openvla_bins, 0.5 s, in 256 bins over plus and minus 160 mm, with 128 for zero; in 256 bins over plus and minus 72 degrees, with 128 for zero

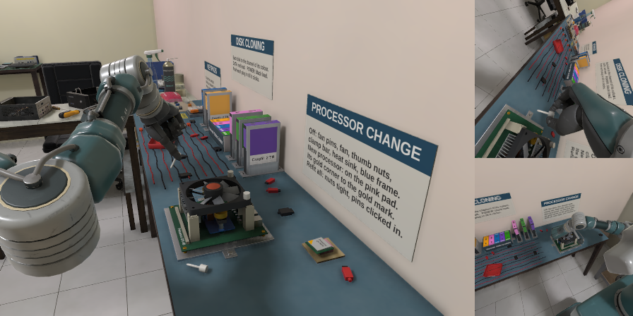R -139 -11 786, 47 80 38, -21 -32 93, 2, tips 15 34 124, 16 58 125, 7 45 63, -10 43 56, -22 42 51. Base. Camera 429, -1 -92 -38

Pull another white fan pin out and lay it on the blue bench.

120 138 158 113 99 175 0 128 126 128 128 130 129 128 128 128 128 127 128 128 128 128 128 128 128
